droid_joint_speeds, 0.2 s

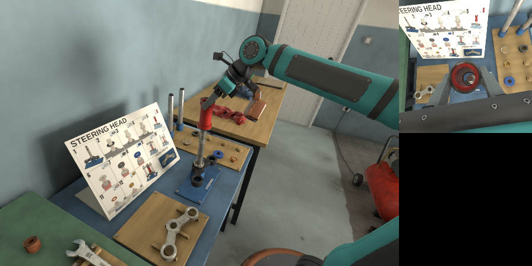R joints -5 -16 101 16 64 151, 592 104 364, 48 29 -82, 52 -85 0, 54. Camera 124 575 642, 61 -59 -52, -64 -76 11

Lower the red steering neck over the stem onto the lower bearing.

[0.01, -0.02, 0.08, 0.05, -0.08, -0.04, 0.60]
